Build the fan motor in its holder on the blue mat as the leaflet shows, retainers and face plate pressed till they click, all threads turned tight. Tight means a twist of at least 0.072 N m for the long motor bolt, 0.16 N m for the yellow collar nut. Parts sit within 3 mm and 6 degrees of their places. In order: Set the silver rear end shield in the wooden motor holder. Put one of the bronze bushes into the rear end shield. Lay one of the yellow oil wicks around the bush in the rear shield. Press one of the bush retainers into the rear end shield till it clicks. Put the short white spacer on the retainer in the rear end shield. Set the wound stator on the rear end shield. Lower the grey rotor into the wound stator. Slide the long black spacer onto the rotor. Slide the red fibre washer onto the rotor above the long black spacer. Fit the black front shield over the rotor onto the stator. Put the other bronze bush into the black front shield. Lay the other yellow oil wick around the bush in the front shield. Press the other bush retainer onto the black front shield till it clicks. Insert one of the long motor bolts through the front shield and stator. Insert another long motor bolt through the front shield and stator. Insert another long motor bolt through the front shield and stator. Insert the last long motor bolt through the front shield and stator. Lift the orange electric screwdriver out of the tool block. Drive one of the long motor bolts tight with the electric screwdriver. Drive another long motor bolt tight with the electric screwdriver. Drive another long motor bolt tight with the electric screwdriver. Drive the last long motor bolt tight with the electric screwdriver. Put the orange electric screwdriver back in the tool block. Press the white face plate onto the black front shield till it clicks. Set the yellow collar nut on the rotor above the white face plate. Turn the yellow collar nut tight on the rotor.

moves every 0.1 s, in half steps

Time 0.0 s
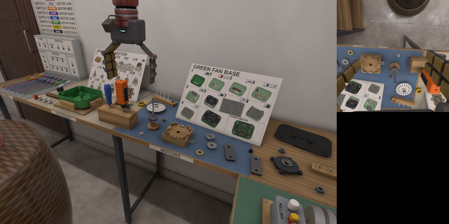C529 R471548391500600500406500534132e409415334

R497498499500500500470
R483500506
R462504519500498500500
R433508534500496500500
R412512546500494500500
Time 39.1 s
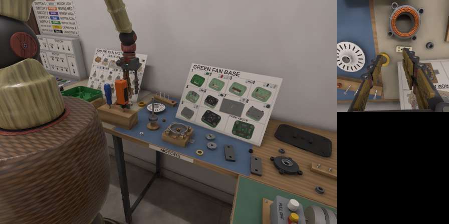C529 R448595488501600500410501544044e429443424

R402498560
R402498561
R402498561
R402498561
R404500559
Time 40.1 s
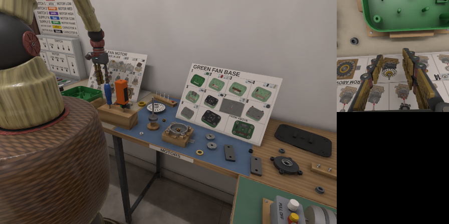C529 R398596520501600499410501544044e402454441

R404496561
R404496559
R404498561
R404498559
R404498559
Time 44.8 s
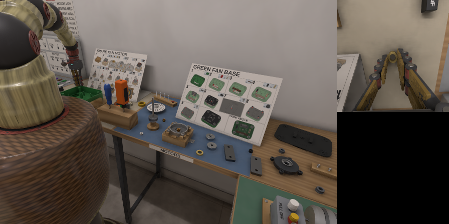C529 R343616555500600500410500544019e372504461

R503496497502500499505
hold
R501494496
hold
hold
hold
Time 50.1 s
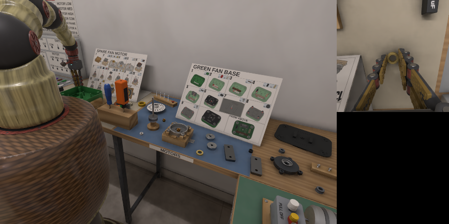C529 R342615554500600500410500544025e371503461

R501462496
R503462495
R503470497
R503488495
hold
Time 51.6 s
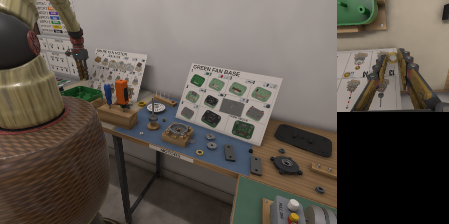C529 R363596541500600501410499544025e382472452

R603494435
R602496433
R602496433
R602496433
R602496433
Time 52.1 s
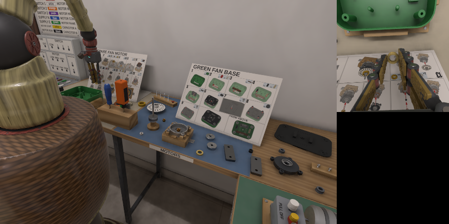C529 R386596526500600501410499544025e395458444

R600496433
R600496433
R603496435
R603496435
R603496435
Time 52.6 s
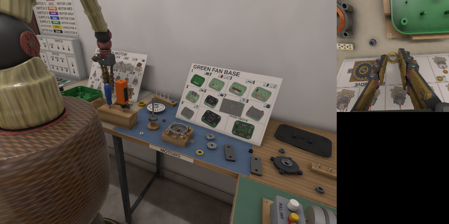C529 R415596508500600501410499544025e409450436

R600496433
R600496433
R603496435
R602496433
R603496435
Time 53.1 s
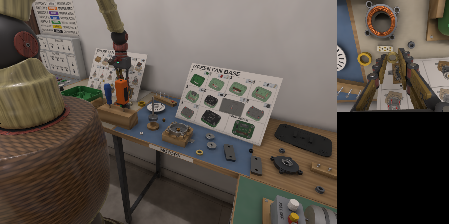C529 R440595492500600501410499544025e422444428

R601496435
R602498433
R602498433
R603498435
R602496437
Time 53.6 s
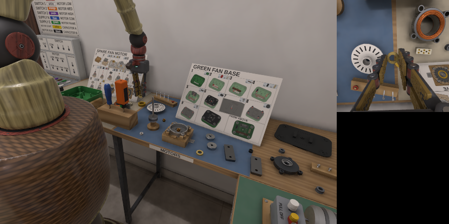C529 R466595476500600501410499544025e436442420

R601496435
R600496433
R600496432
R597496428
R593496423
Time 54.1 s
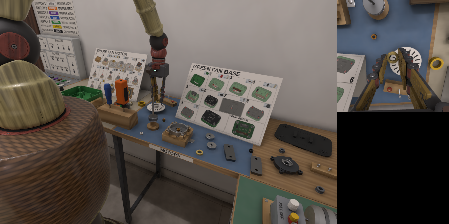C529 R492595459499600501410499544025e449442411

R584496416
R575496408
R562496400
R551498393
R539498388
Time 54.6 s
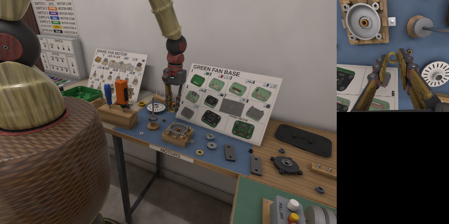C529 R509595434500600501410499544025e459440398

R531500389
R522506400
R519512416
R512518441
R507522464
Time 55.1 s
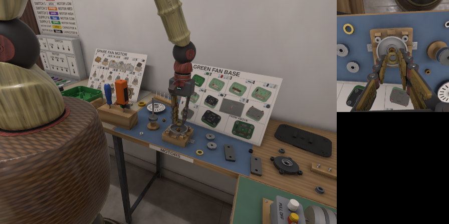C529 R514599413500600501410499544025e464440387

R501514483
hold
hold
R497496499500498500500
hold
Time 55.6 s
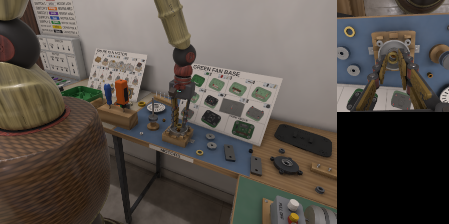C529 R514600411500600500410500543025e465441387

R500498500500500500500
hold
hold
R497498499
R497510499
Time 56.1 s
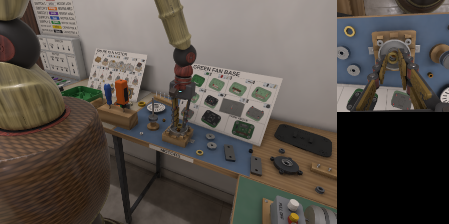C529 R515601412500600500410500543025e466441387

R498520501
R498518501
hold
hold
hold
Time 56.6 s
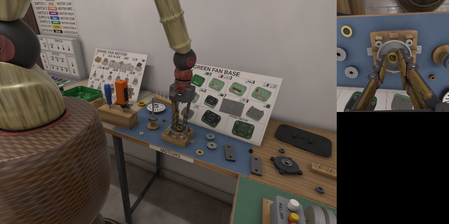C529 R515604412500600500410500543024e467444388

R497496499
hold
R494498502
hold
hold
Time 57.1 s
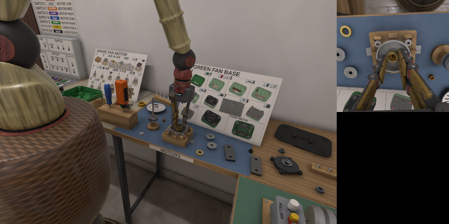C529 R514604412500600500410500543025e467444388

R498496501
hold
hold
R497498499
R497502499
R497506497
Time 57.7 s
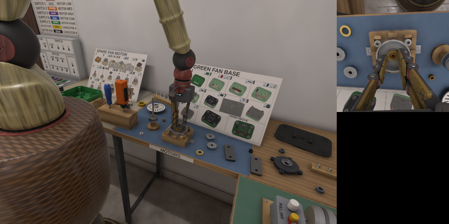C529 R514604412500600500410500543025e468444389

R497508497
R497506499
hold
R497496499
hold
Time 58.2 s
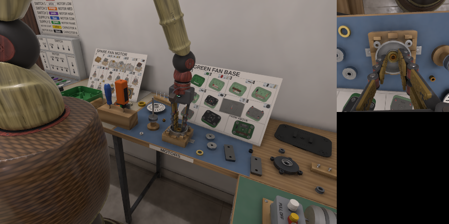C529 R514606412500600500410500543024e468445389

hold
hold
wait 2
R497496499500500500508
R498494501
hold
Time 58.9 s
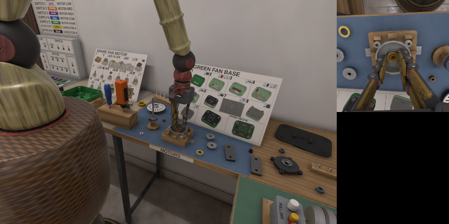C529 R514605412500600500410500543024e468445389

hold
hold
hold
hold
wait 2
R499476498500500500522
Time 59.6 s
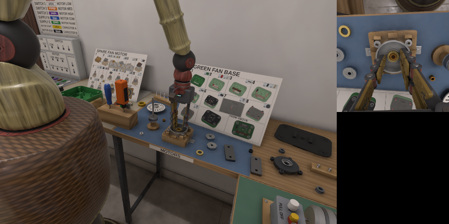C529 R514605412500600500410500543032e468444389

R506454498
R535442499
R565450498
R592468497
R602486498
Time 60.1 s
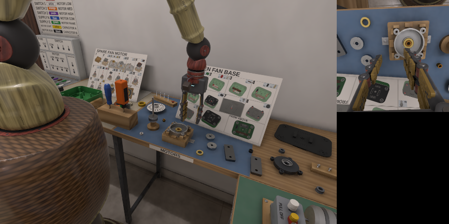C529 R528595412499600500410499543053e469441386

R602504498
R596514498
R577528498
R556538498
R531542498
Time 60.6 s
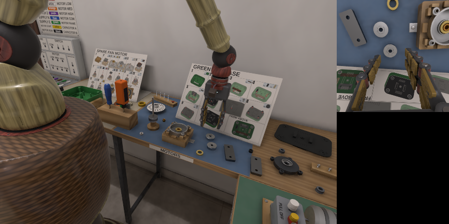C529 R548601412499600500410499543054e483453387

R512536498
R499520498
R497504499
hold
hold
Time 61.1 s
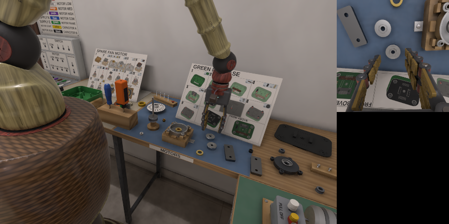C529 R550606412500600500410500543054e485457387

hold
R495514497
R494530494
R494538494
R499530496
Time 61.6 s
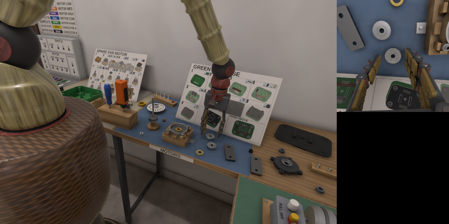C529 R550612411499600500410499543054e487460388

R497520499
R497508499
hold
hold
R497498499500500500476
hold
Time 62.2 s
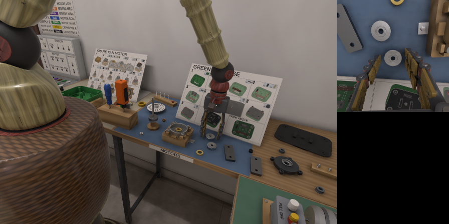C529 R550614411500600500410500543054e488462388

hold
hold
hold
hold
hold
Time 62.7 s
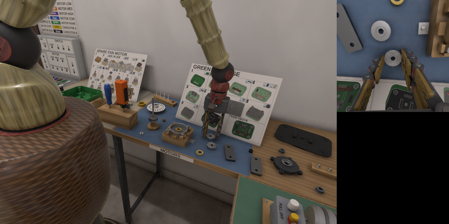C529 R550615411500600500410500543038e488463388

hold
hold
R497496499499500498490
hold
R497496499500500500500
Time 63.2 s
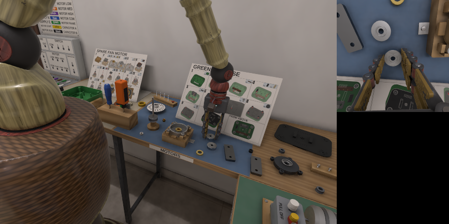C529 R550615411500600500410500543037e488462389

hold
hold
hold
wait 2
R497472499
R494448500
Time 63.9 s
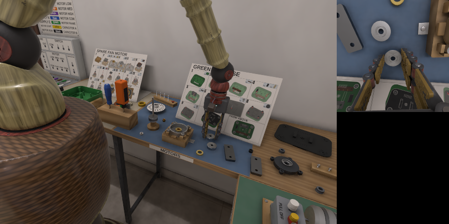C529 R550614411500600500410500543037e488462388

R483420499
R460416499
R433426501
R408448503
R394472503
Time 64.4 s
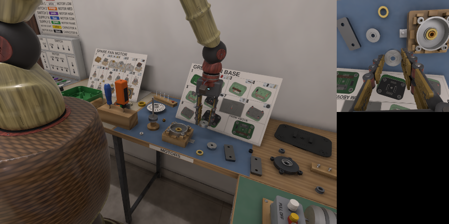C529 R538596411501600500410501543037e475446386

R394486503
R401500501
R418508500
R441516500
R462520500
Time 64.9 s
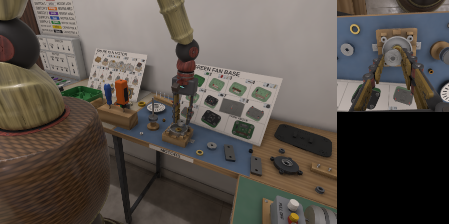C529 R516597412500600500410500543037e464440387

R481514500
hold
hold
hold
R497508499
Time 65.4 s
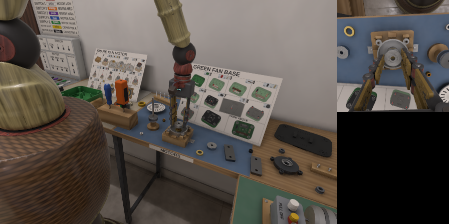C529 R514599412500600500410500543037e464440387

R498520501
R498518501
hold
hold
hold
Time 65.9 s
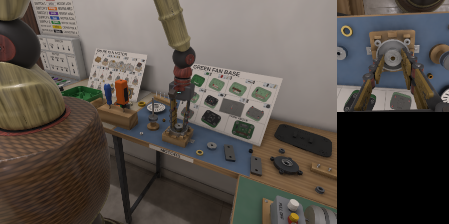C529 R514602413500600500410500543037e466442388

hold
R497498499
R497500499
R497502499
R497504499
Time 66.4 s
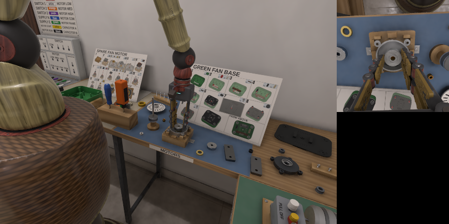C529 R514603412500600500410500543037e466443388

R497504499
hold
hold
hold
R497498499500500500510
R497498499500500500507
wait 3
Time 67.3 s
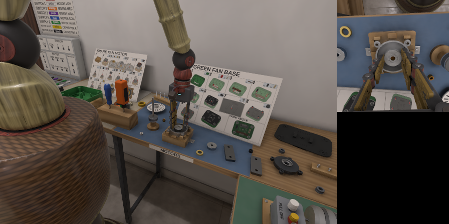C529 R514604412500600500410500543038e467443389

hold
hold
hold
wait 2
R497496499
R497492499
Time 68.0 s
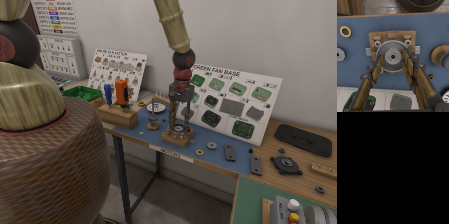C529 R514604412499600500410500543044e467443389

hold
hold
hold
R497498499500500500478
hold
hold
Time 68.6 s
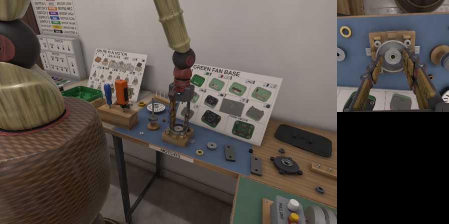C529 R514603412499600500410500543044e467443388

R497496499
hold
hold
hold
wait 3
R497498499
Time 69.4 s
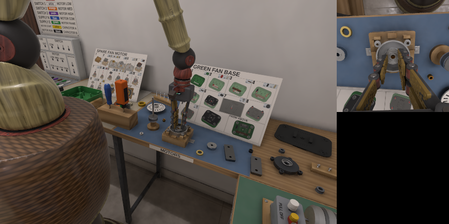C529 R514603412499600500410500543022e467443388

R497502499
R497506499
R497508499
R497508499
R497512499
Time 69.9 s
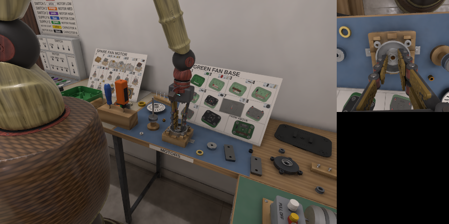C529 R514604412499600500410500543022e467444389

R497516499
R497520499
R497520499
R497520499
hold
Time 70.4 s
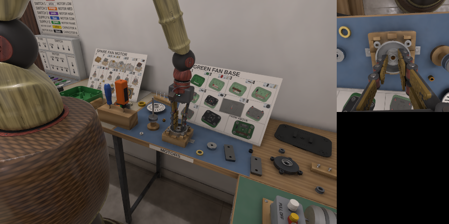C529 R514605412500600500410500543022e468445389

hold
R497494499502500499509
R491470499
R460448500
R422440505
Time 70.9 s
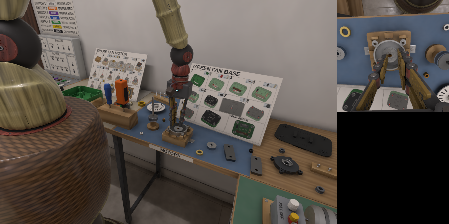C529 R509599413500600500410499543022e464440388

R389458507499500498500
R381482509
R379504510
R388518511
R402534509
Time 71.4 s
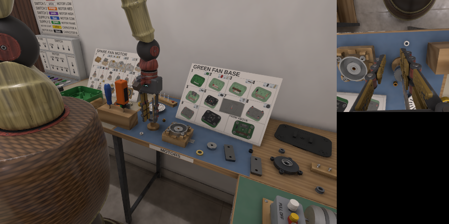C529 R481598416501600500410501543032e447433389

R424544506
R452546501
R477540499
R491524499
R497508499
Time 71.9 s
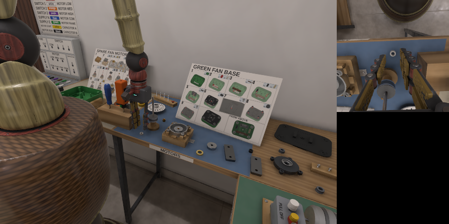C529 R472608416500600500410500543032e448438395

hold
hold
hold
R500514500
R500530500
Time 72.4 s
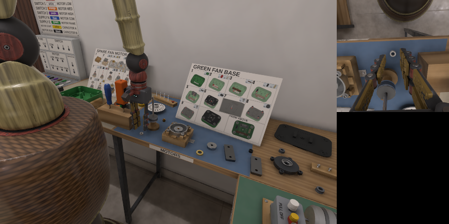C529 R472610416500600500410500543032e449439396

R497538499
R497532499
R499520498
R499510496
R499500498
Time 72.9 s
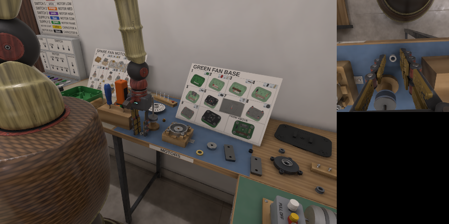C529 R472616416500600500410500543032e453445399

hold
hold
R498498501500500500477
hold
hold
R499496498
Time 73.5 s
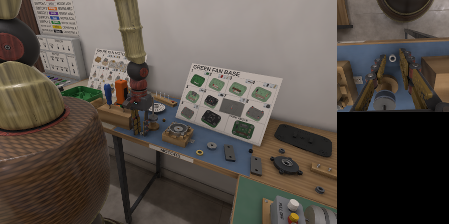C529 R472616416500600500410500543028e453445400

hold
hold
hold
hold
R497498499500500500494
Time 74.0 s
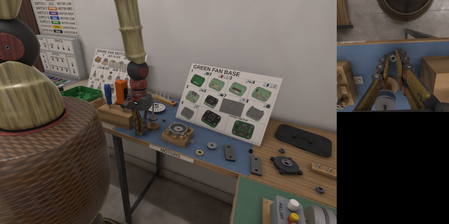C529 R472616416500600500410500543013e453445399

hold
hold
hold
hold
hold
hold
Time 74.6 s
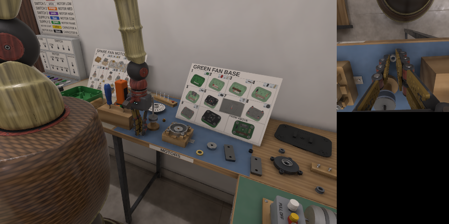C529 R472616416500600500410500543013e453445400

R499472498
R504444499
R524418496
R546414493
R579428491
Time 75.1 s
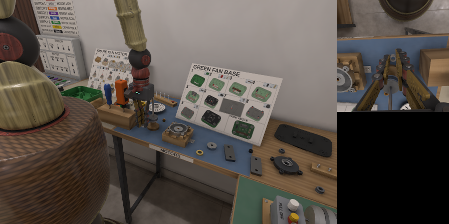C529 R475605416500600501410500543013e448435392

R602454490
R616478487
R618490489
R608498488
R591504489
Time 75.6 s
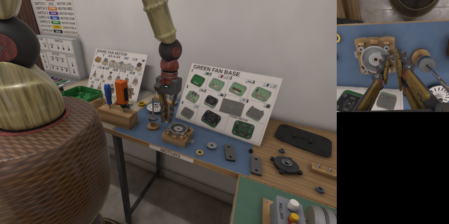C529 R504597413499600500410499543013e458437387

R565514491
R540520493
R518516496
hold
hold
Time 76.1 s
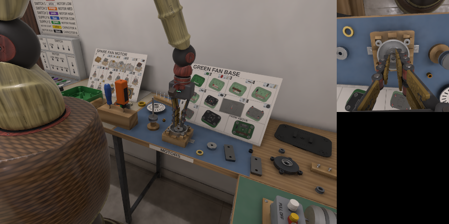C529 R514601412500600500410500543013e465441388

hold
hold
R499506498
R497514499
R497512499
